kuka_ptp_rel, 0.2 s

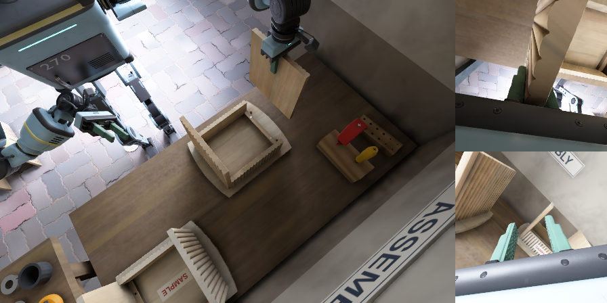R joints 74 27 -89 133 -35 -78 25, 446 14 249, 91 41 0, 24 -53 82, 44. L joints 138 66 -111 71 99 -93 11, 520 549 285, 2 -1 -100, 12 -99 1, 18. Torso joints 434. Base. Camera 881 197 880, -32 12 -94, 51 86 -6

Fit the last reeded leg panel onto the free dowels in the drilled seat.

R: PTP_REL {A1 0.01, A2 0.14, A3 0.04, A4 -0.03, A5 0.04, A6 0.15, A7 0.12}
L: PTP_REL {A1 -1.16, A2 -2.71, A3 0.46, A4 -1.37, A5 0.47, A6 0.45, A7 1.24}
L: GRIP(0.5)
